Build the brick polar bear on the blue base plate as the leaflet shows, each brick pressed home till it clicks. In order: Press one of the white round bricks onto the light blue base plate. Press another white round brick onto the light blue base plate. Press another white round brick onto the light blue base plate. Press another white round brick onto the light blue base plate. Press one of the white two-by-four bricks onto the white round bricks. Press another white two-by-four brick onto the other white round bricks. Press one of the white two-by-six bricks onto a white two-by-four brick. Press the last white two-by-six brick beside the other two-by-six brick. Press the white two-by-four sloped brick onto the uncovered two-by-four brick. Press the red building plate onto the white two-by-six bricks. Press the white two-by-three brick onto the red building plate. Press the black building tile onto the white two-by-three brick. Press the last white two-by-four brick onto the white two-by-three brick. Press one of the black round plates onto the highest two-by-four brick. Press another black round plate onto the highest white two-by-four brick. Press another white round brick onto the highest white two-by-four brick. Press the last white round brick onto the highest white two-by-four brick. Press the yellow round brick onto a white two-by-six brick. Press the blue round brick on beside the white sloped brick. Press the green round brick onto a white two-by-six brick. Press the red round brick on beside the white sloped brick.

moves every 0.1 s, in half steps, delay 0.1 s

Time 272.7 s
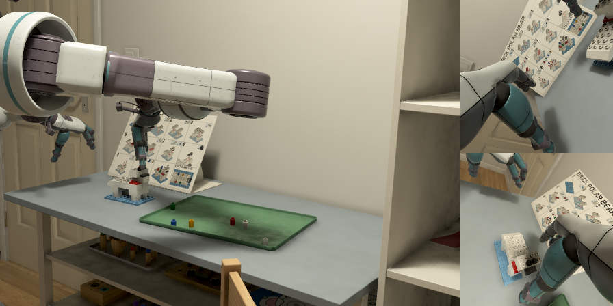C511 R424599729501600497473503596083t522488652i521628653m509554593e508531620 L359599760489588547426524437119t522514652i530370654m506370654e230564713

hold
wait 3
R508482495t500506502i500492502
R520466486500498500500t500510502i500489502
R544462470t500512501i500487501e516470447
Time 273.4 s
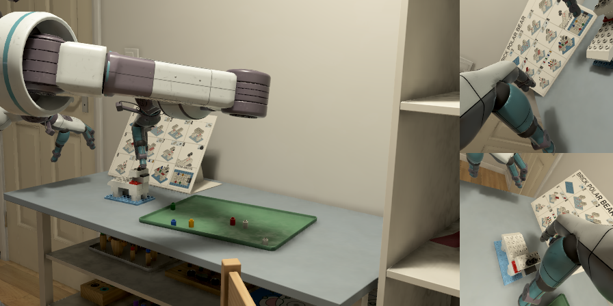C511 R425596728501600497473503596081t521488653i521625654m509554593e509529618 L359599761489588546426524437119t522514652i530370654m506370654e230564713

R565470455502498501500t500512500i500488500e519472418
R580478445502498501500t500510499i500489500e520476397
R587488440t500509500i500489500e514478394
R589492441499498502500t500510500i500489500e508478397
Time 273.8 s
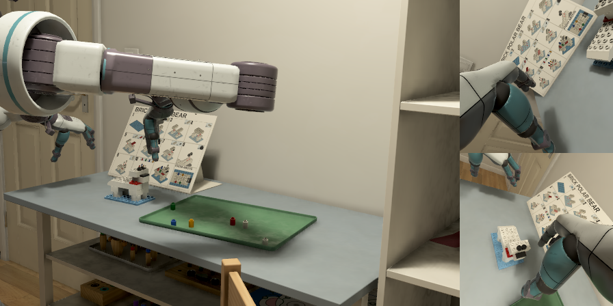C511 R440590718501600498471502596058t522504653i521609654m509554593e512523597 L359599760489588546426524437119t522514652i530370654m506370654e230565713

R589494441t500511500i500489500e503482394
R590496440500498500500t500511500i500489500e496482402
R590498440t500510500i501489500
R588500439500498500500t500510500i501489500
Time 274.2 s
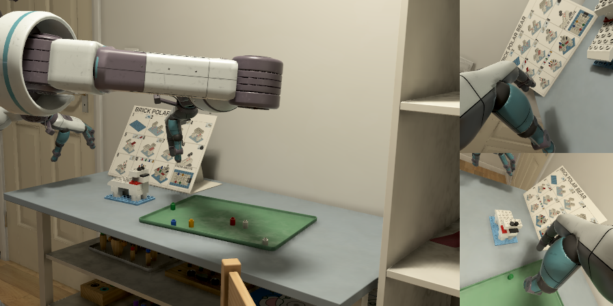C511 R460589705500600498470502595038t522516653i521595654m509554593e512519575 L359599760489588546426524437119t522514652i530370654m506370654e230565713

R588500439t500510500i501489500
R589504441t500510500i500496500
R589508441498498499500t500510500i501496500
R587514440t500499500i500498500
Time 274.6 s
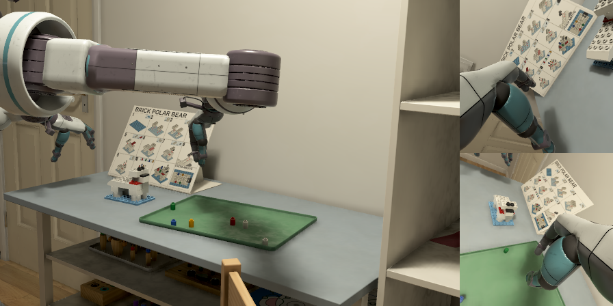C511 R479589691500600499469501595022t521528653i523585655m509554593e509516557 L359599760489588547426524437119t522514652i530370654m506370654e230564713

R589520441500498500500t500502499i501493499m500500498
R586528442t500501500i500499500m499500500
R582536445t500505500
R578550449500498500500e490500470
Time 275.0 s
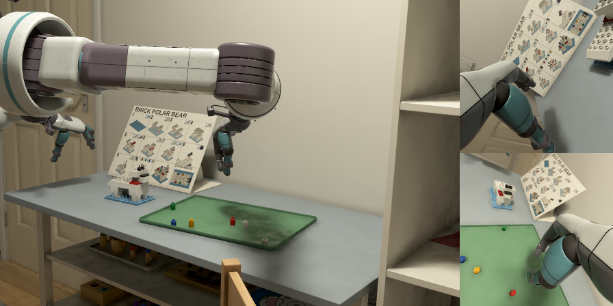C511 R498594678500600499467501594017t522531653i523581654m508554592e505513545 L359599760489588547426524437119t522514652i530370654m506370654e230564713

R567562454i500498500
R553568466500498500500i500500501
R536572475t500502500i500499500
R520566486t500501500i500501500
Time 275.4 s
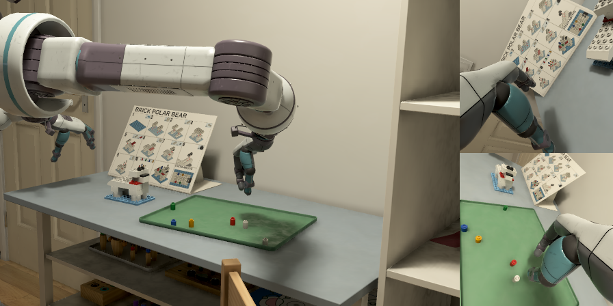C511 R511608669500600499466500594014t521533653i523582655m508554593e504514544 L359599760489588547426524437119t522514652i530370654m506370654e230565713

R510556495
R504542498
R501530498
R501516498
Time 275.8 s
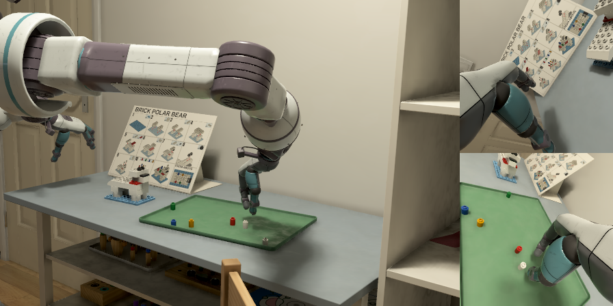C511 R514619668500600499466501594014t522534653i523582655m508554593e505515547 L359599760489588546426524437119t522514652i530370654m506370654e230565713

hold
hold
hold
R489502498
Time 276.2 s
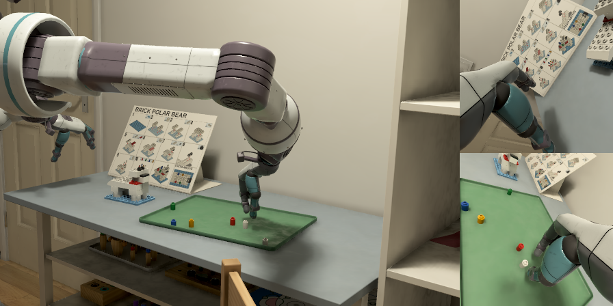C511 R514621668500600499466501594014t522534653i523582655m508554593e506515547 L359599760489588547426524437119t522514652i530370654m506370654e230565713

R481506496
R486516496
R492524498
R497528498
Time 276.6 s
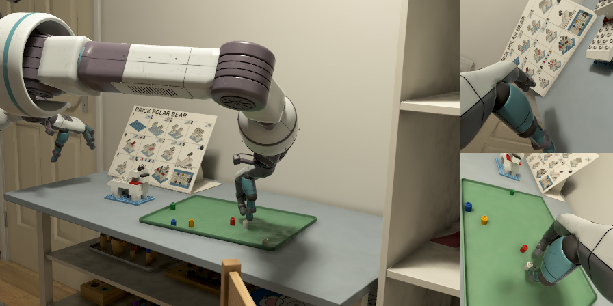C511 R511624667500600499466501594014t522534653i523582655m508554593e506515547 L359599760489588547426524437119t522514652i530370654m506370654e230565713

R500526500
R500518500
R500512500
R500508500
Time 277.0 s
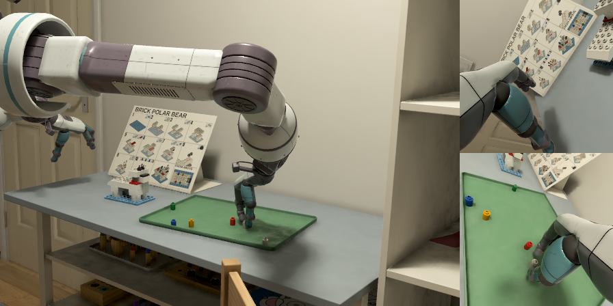C511 R511628667500600499466501594014t522534653i523582655m508554593e506516549 L359599760489588547426524437119t522514652i530370654m506370654e230565713

hold
R500500500
hold
Rt500502500i500499500
Rt500505500i500496500
R500498500
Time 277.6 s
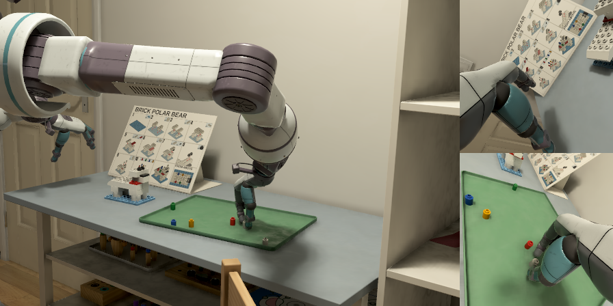C511 R511628667500600499466501594011t522536653i523581655m508554593e506516549 L359599760489588547426524437119t522514652i530370654m506370654e230565713

Rt500505500i500495500
Rt499504500i500495500
Rt500504500i501495500
Rt500504500i501495500
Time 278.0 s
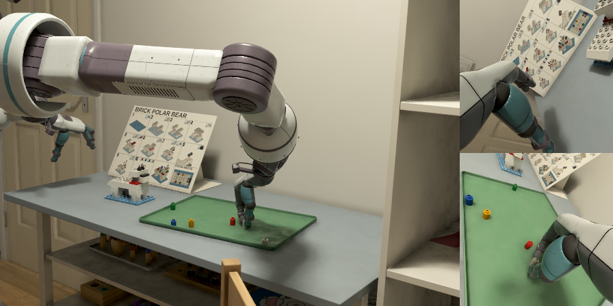C511 R511628667500600499466501594003t521541653i524575655m508554593e506516549 L359599760489588547426524437119t522514652i530370654m506370654e230565713

Rt500502499i500498499
Rt501506498i501494498m501500498
Rt501511496i501490496m501499496
Rt501513496i502488496
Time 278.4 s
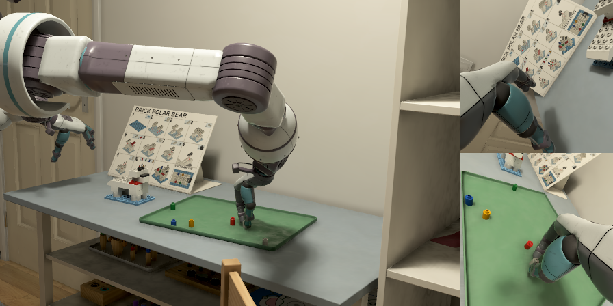C511 R511628667500600499466501594001t521542653i524574655m509554591e506516549 L359599760489588547426524437119t522514652i530370654m506370654e230565713

Rm500500496
Rm500500496
Rm500500496
Rm500500496
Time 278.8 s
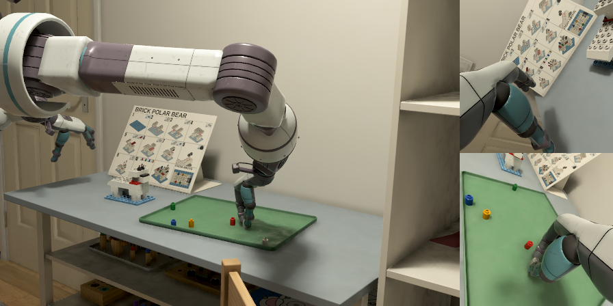C511 R511628667500600499466501594000t521543653i524573654m509554586e506516549 L359599760489588547426524437119t522514652i530370654m506370654e230565713

hold
R500494500500498500500t502512497m500500496
R500474500500496500500
R496450502500494500500
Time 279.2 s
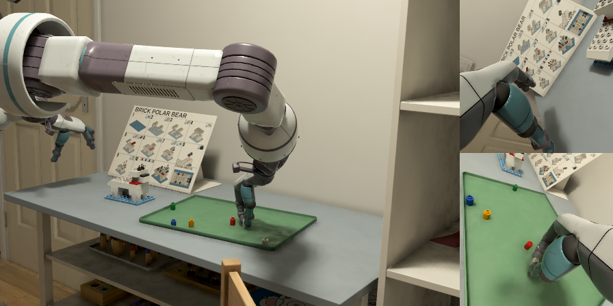C511 R511626667500600499464501593000t521543653i524573654m509554581e506516548 L359599760489588546426524437119t522514652i530370654m506370654e230565713

R490428508500488500500m500501498
R482416515502482501500
R466412526502476501500
R452416537500472500500m500501499
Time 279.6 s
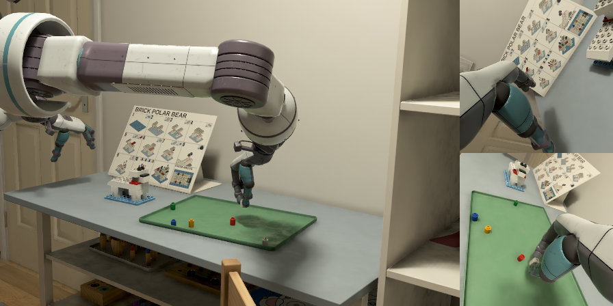C511 R506609670500600501453500588001t521543653i524573654m509555580e505514546 L359599760489588547426524437119t522514652i530370654m506370654e230565713

R440428550499470502500
R430442558499470502500
R422454563499470502500
R420464566499472502500e522514572
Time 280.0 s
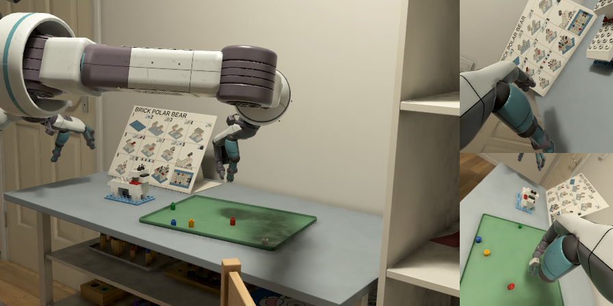C511 R492595682500600501434500575001t521543653i524573654m509555579e508516556 L359599760489588547426524437119t522514652i530370654m506370654e230565713

R418476567499474502500e522510581
R418482567500476500500e517508587
R417490569502478501500
R415494568501478503500
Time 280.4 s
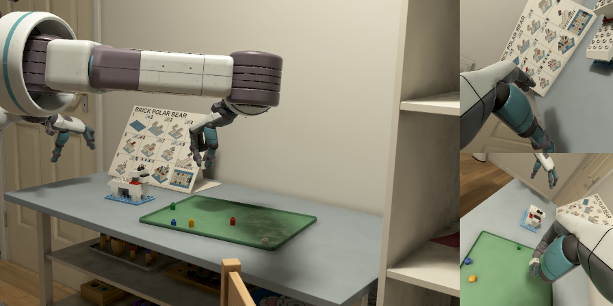C511 R474591697500600501421499562001t521543653i524573654m509555579e512519575 L359599760489588547426524437119t522514652i530370654m506370654e230565713

R415498568499478502500
R417500569502478501500t503512497e502510602
R417502569502478501500
R415502568502476501500
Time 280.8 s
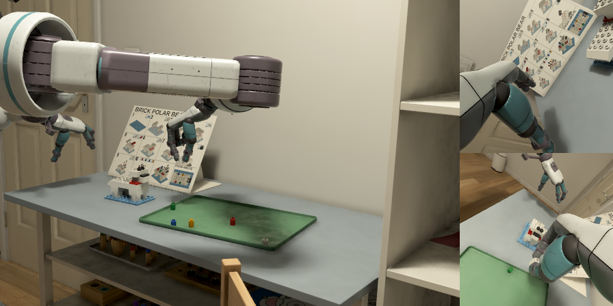C511 R455591712499600500412499547001t521543653i524573654m509555579e513521597 L359599760489588547426524437119t522514652i530370654m506370654e230565713

R415504568502474501500
R417506569502474501500e478512615
R418510567502470501500e471508618
R420514564502468501500
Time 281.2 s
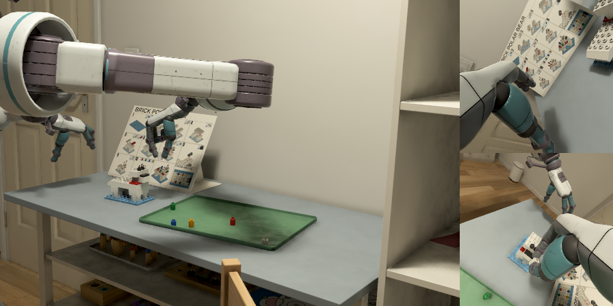C511 R436592727498600500404498528001t522543653i524573654m509555579e508524622 L359599760489588547426524437119t522514652i530370654m506370654e230565713

R430518554500470500500
R446518542500472500500
R464520529502476501500
R478522517502480501500
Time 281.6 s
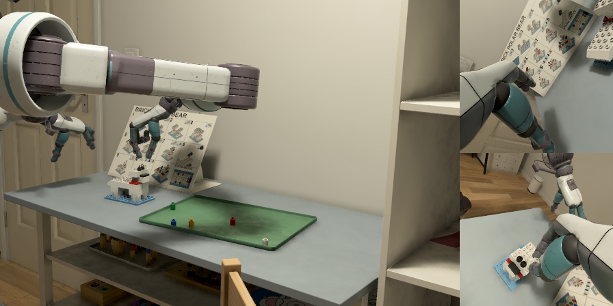C511 R424597737497600500400497506001t522543653i524573654m509555579e500529640 L359599760489588547426524437119t522514652i530370654m506370654e230565713

R491522507500486500500
R498520503500492500500e493502512
R500512500
hold
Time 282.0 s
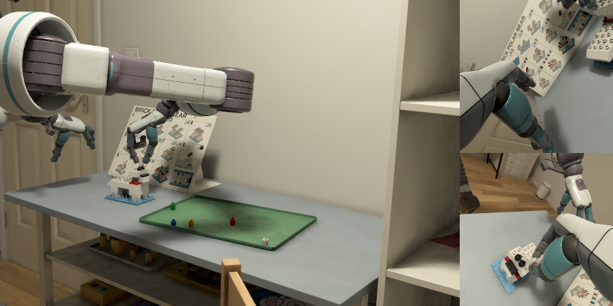C511 R423600738497600500400497499001t522543653i524573654m509555579e498531644 L359599760489588547426524437119t522514652i530370654m506370654e230564713

hold
hold
R499502502498500496500
R498506503497500493500
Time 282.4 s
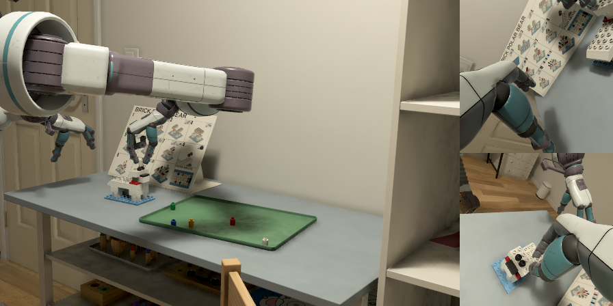C511 R423601738498600499400498499001t522543653i524573654m509555579e498531644 L359599760489588547426524437119t522514652i530370654m506370654e230564713

R498508503
R502506501
R503504499
hold
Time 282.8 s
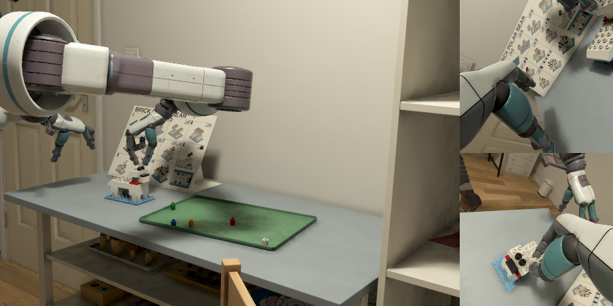C511 R423602738500600498400500499001t522543653i524573654m509555579e497531645 L359599760489588547426524437119t522514652i530370654m506370654e230564713

R503502499499500502500
R504502500500500504500
R504502500500500507500
R504502500499500509500
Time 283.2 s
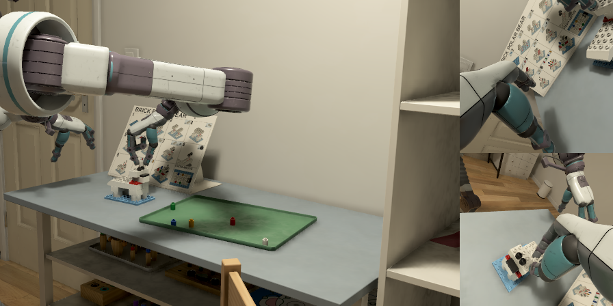C511 R423602738497600498400497499001t522543653i524573654m509555579e498532645 L359599760489588546426524437119t522514652i530370654m506370654e230564713

R503502499500500507500
hold
hold
hold
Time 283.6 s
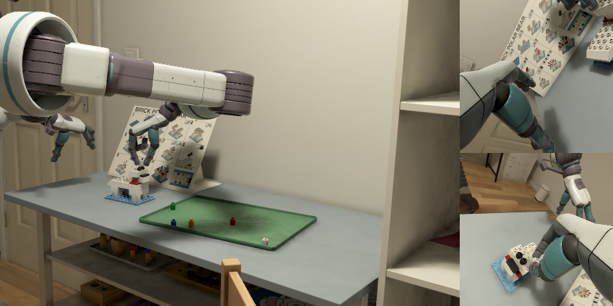C511 R423602738493600499400493499001t522543653i524573654m509555579e498533644 L359599760489588547426524437119t522514652i530370654m506370654e230564713

hold
hold
R499506502
R499508502
R500508500t503512496i501490497
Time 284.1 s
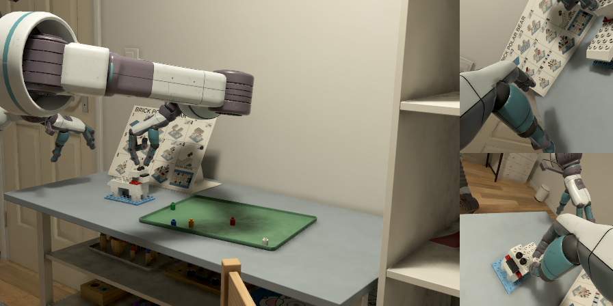C511 R423602738493600499400493499001t522543653i524573654m509555579e498533644 L359599760489588547426524437119t522514652i530370654m506370654e230564713

R500508500
R500508500
R500508500
hold
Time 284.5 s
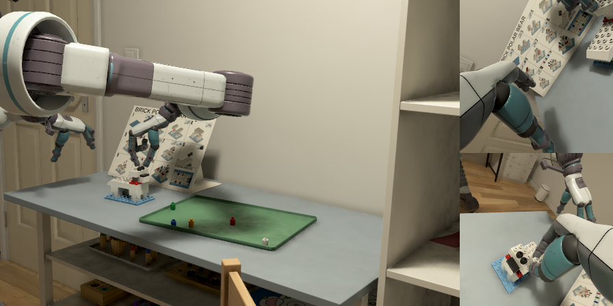C511 R423603738493600499400493499001t522543653i524573654m509555579e498533644 L359599760489588547426524437119t522514652i530370654m506370654e230564713

hold
hold
R500500500t501506499i501495499
Rt499500500i500499500
Rt500499500i500501500
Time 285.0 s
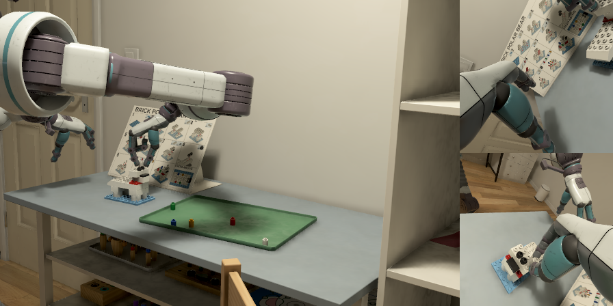C511 R423603738493600498400493499003t522542653i524574655m509555579e498533644 L359599760489588547426524437119t522514652i530370654m506370654e230564713

R500498500
R501480498t501499500i500501500
R507460492500502500500i500501500
R529460471501506498500t500497500i499503500
R552472445499510497500t499496500m500501504e536476428
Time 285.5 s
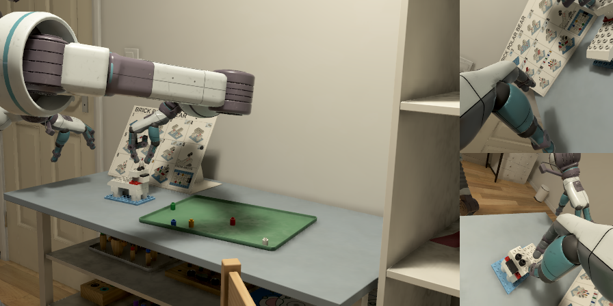C511 R425597737494600499400494500005t522541653i524576655m509555579e500531640 L359599761489588546426524437119t522514652i530370654m506370654e230564713

R568482429498510499500i499503500m500500506e540476410
R574488423500508500500i500502500m500497507e536480405
R574492423500508500500t500499500m500499508
R574494423498508499500m499501505
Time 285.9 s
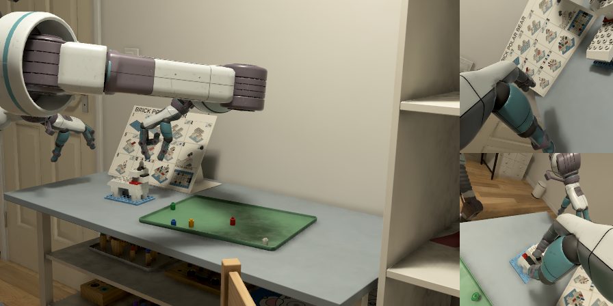C511 R440594721495600500400495507009t522537653i523579655m509554586e509526618 L359599760489588547426524437119t522514652i530370654m506370654e230564713

R574498423498506499500m499502505
R574498423498504499500m500500503e515486409
R572498422498504499500m500500502e512480407
R574498423498506499500m500499502e507482406
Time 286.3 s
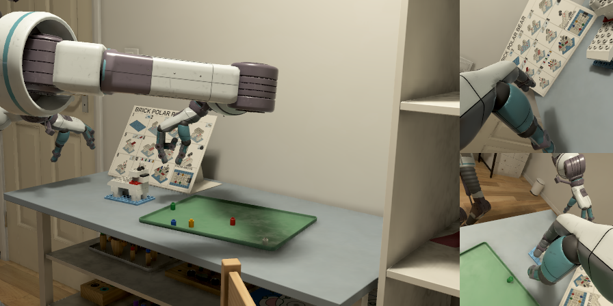C511 R454593707496600500401496512010t522537653i523580655m508555591e512525602 L359599760489588546426524437119t522514652i530370654m506370654e230564713

R574500423498506499500e502486410
R574500423498504499500e499486413
R574500423498504499500e496482418
R574502423498504499500
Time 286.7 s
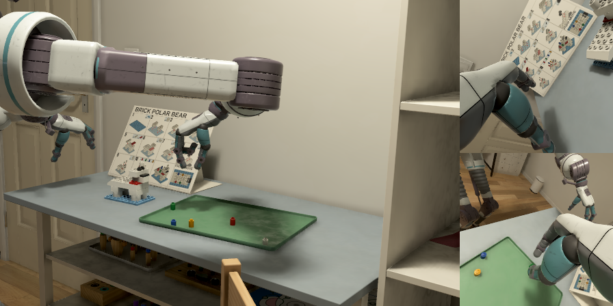C511 R472593687496600500401496516010t522537653i523580655m508554593e512520577 L359599760489588546426524437119t522514652i530370654m506370654e230564713

R574502423498504499500
R574506423498506499500
R576508424499506497500
R574510423499504497500
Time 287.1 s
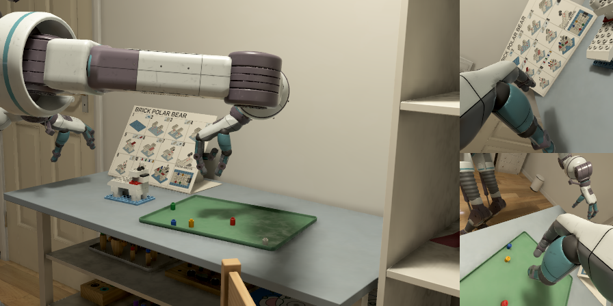C511 R489593670497600500402497520010t522537653i523580655m508554593e509517560 L359599760489588546426524437119t522514652i530370654m506370654e230564713

R573512425498504499500
R573516425498506499500
R572522427497506498500
R570528426497508498500
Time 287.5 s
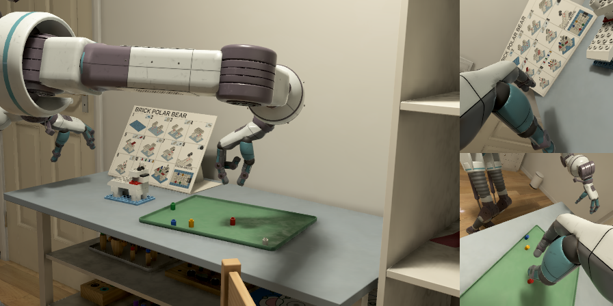C511 R505596653498600500403498524010t522537653i523580655m508554593e506514548 L359599760489588546426524437119t522514652i530370654m506370654e230564713

R568538429499508497500
R564546433499508497500
R554554446499506497500e494502483
R541560459499506497500
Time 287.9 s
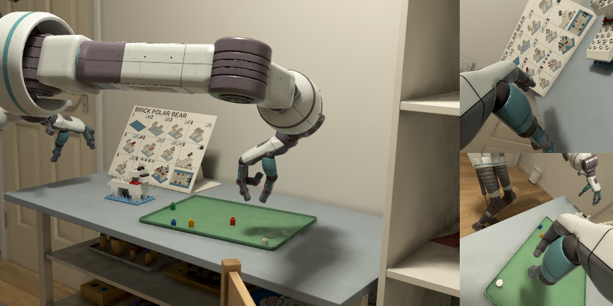C511 R520605638499600500404499530010t522537653i523580655m508554593e503512542 L359599760489588547426524437119t522514652i530370654m506370654e230564713

R526558476499506497500
R514554485
R506542494499502497500
R501530498
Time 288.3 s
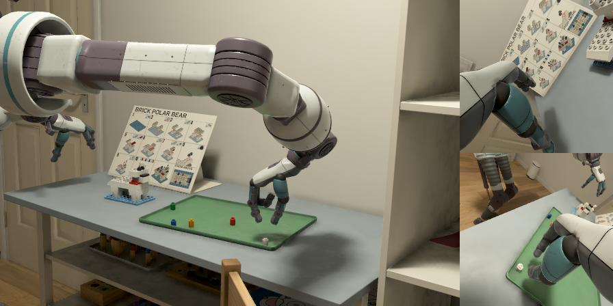C511 R525617633499600499405500533010t522537653i523580655m508554593e504513544 L359599760489588546426524437119t522514652i530370654m506370654e230564713

R500514500
hold
hold
hold
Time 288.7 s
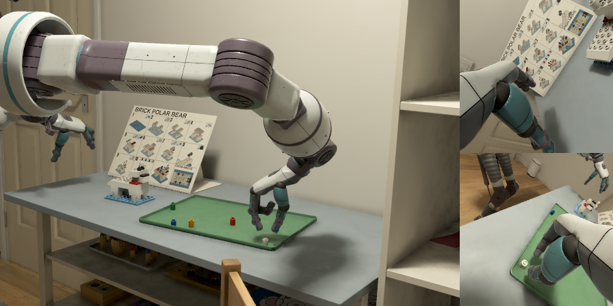C511 R525620633500600499406500533010t522537653i523580655m508554593e504513544 L359599760489588547426524437119t522514652i530370654m506370654e230564713

R496502491
R491508483
R493516484500502500500
R496524491
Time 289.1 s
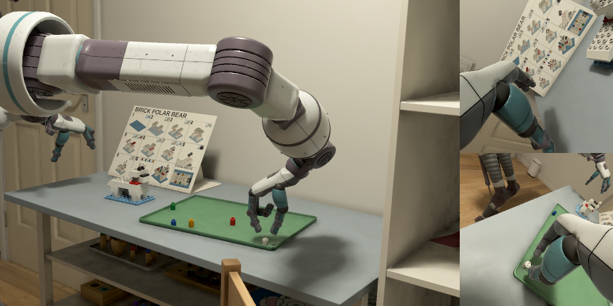C511 R524622630500600499406501534010t522537653i523580655m508554593e504513543 L359599760489588547426524437119t522514652i530370654m506370654e230564713

R499528497
R500526500
R499520502
R500514500
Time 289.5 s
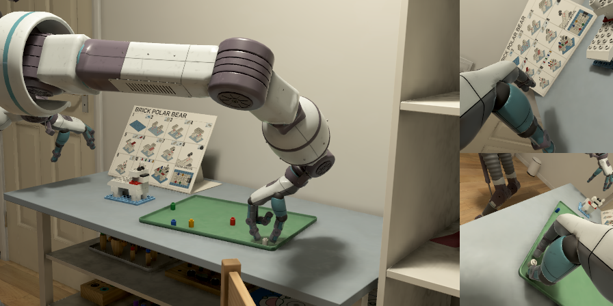C511 R523627630500600499406500534010t522537653i523580655m508554593e505514545 L359599760489588546426524437119t522514652i530370654m506370654e230564713

hold
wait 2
Rt500503500i500497500
Rt500505500i500495500
hold
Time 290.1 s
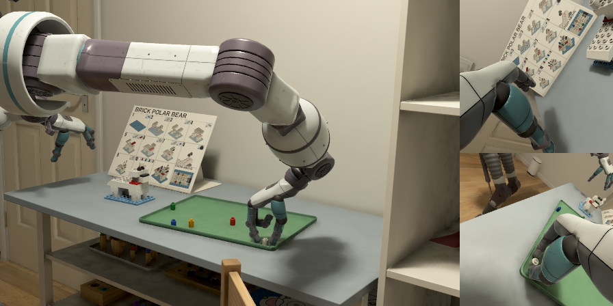C511 R524628630500600499406501534008t522538653i523579655m508554593e505514545 L359599760489588547426524437119t522514652i530370654m506370654e230564713

Rt500504500i501495500
Rt500504500i501495500
Rt500502499i500498499
Rt500506498i501494498m500500498
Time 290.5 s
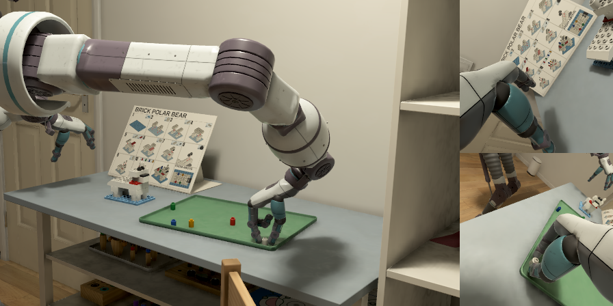C511 R524628630500600499406501534003t522541654i524574655m508554593e505514545 L359599760489588547426524437119t522514652i530370654m506370654e230564713

Rt501511496i502490496m500499496
Rt501512496i502488496
R500498500m500500496
R500484500m500500496
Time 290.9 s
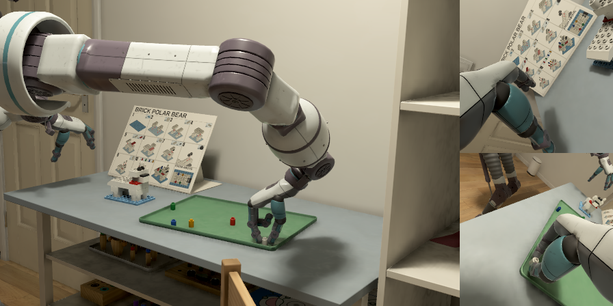C511 R524628630500600499406501534000t522543653i524573654m508553589e505514545 L359599760489588547426524437119t522514652i530370654m506370654e230564713

R499464502500502500500m500500496
R493440508500506500500m500500496
R482422515499508502500
R471416525501510503500m500500496e484492465
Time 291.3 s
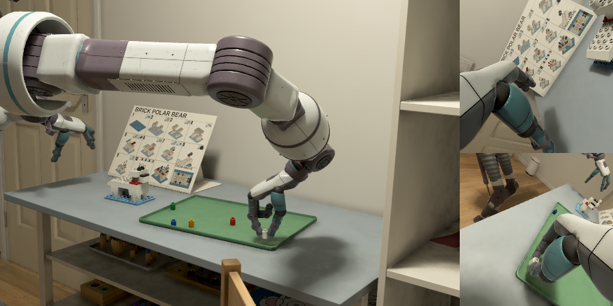C511 R523618631500600499407501537000t522543652i524573654m508554584e503511540 L359599760489588547426524437119t522514652i530370654m506370654e230564713

R457418540502514501500
R446428551500516500500m500500496
R434440559499514502500
R429452564501512503500m500501498
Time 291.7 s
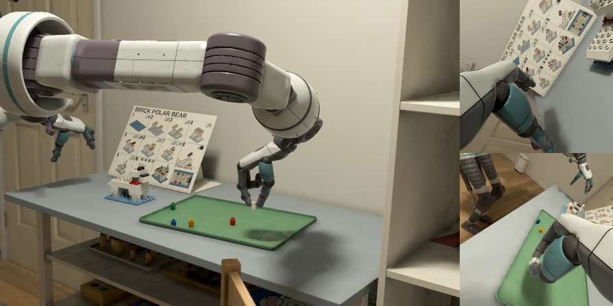C511 R512601640501600499411501546000t521543652i524573654m509554580e501510536 L359599760489588547426524437119t522514652i530370654m506370654e230564713

R426462570502514504500
R424470571502514501500
R422478572502512501500
R422484572502510501500
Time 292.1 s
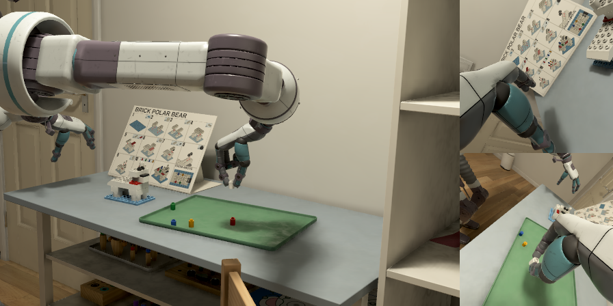C511 R496593656500600499416501555001t521543652i524573654m509555579e503511541 L359599760489588547426524437119t522514652i530370654m506370654e230565713

R421488574503510502500
R419492573502510504500
R419494573501510503500
R421498574502510501500
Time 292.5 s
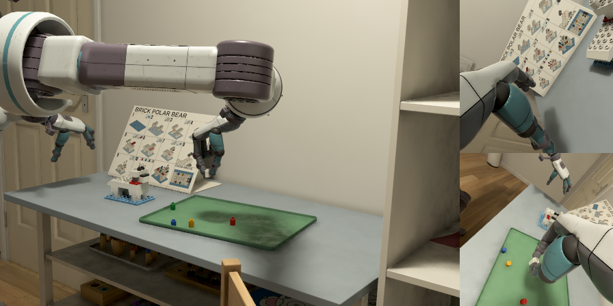C511 R480591670499600500420499561001t521543652i524573654m509555579e506513549 L359599760489588547426524437119t522514652i530370654m506370654e230565713

R420500575503510499500
R418502574502510501500t502512497m500501499
R419502573502508501500e517518580
R421502574502510501500
